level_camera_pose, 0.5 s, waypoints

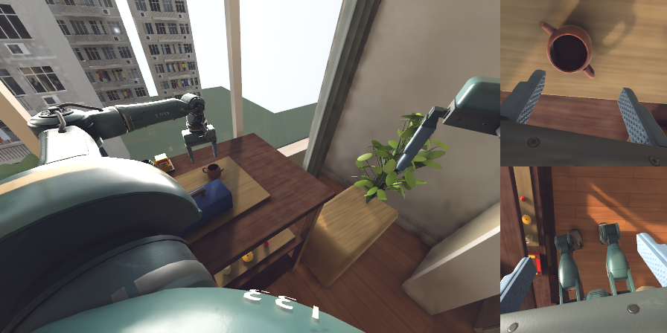R 291 161 170, 0 100 0, 73 0 -68, 110. L -184 392 546, 0 100 1, -88 0 -47, 80. Base. Head 43 39. Camera 494, 0 63 78, 100 0 0
R573540293500600500573500432110 L454598386500600501412500453080 B500500500 E500500

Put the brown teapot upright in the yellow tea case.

L462601385500600500426501432080
